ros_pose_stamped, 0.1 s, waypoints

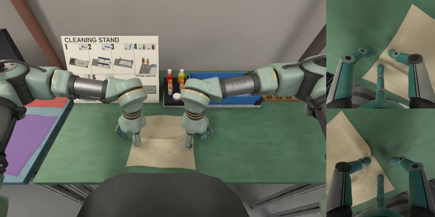R 412 -122 19, 0 -12 -99, -87 -49 6, 52, tips 0 -34 146, 29 17 147, -29 17 146. L 417 119 17, 0 12 -99, 86 -50 -6, 42, tips 0 29 146, 25 -14 146, -25 -15 147. Base. Head 0 48. Camera 105 0 537, 67 0 -75, 0 -100 0
right_pose: {position: {x: 0.4125, y: -0.1222, z: 0.0189}, orientation: {x: 0.863, y: -0.501, z: 0.030, w: 0.053}}
right_gripper: {position: 0.0521}
right_thumb: {thumb_x: 0.0000, thumb_y: -0.0341, thumb_z: 0.1463}
right_index: {index_x: 0.0294, index_y: 0.0171, index_z: 0.1466}
right_middle: {middle_x: -0.0295, middle_y: 0.0168, middle_z: 0.1465}
left_pose: {position: {x: 0.4170, y: 0.1193, z: 0.0171}, orientation: {x: -0.866, y: -0.496, z: -0.031, w: 0.053}}
left_gripper: {position: 0.0420}
left_thumb: {thumb_x: 0.0000, thumb_y: 0.0288, thumb_z: 0.1464}
left_index: {index_x: 0.0252, index_y: -0.0144, index_z: 0.1463}
left_middle: {middle_x: -0.0251, middle_y: -0.0148, middle_z: 0.1467}
base: {forward: 0.0000, left: 0.0000, turn_left: 0.000}
head: {pan: -0.001, tilt: 0.838}

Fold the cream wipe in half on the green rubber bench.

right_pose: {position: {x: 0.4125, y: -0.1224, z: 0.0165}, orientation: {x: 0.863, y: -0.501, z: 0.035, w: 0.050}}
right_gripper: {position: 0.0527}
right_thumb: {thumb_x: 0.0000, thumb_y: -0.0336, thumb_z: 0.1463}
right_index: {index_x: 0.0294, index_y: 0.0173, index_z: 0.1466}
right_middle: {middle_x: -0.0292, middle_y: 0.0172, middle_z: 0.1461}
left_pose: {position: {x: 0.4166, y: 0.1193, z: 0.0163}, orientation: {x: -0.866, y: -0.496, z: -0.034, w: 0.051}}
left_gripper: {position: 0.0427}
left_thumb: {thumb_x: 0.0000, thumb_y: 0.0296, thumb_z: 0.1463}
left_index: {index_x: 0.0253, index_y: -0.0145, index_z: 0.1462}
left_middle: {middle_x: -0.0251, middle_y: -0.0139, middle_z: 0.1467}
base: {forward: 0.0000, left: 0.0007, turn_left: 0.000}
head: {pan: 0.015, tilt: 0.838}
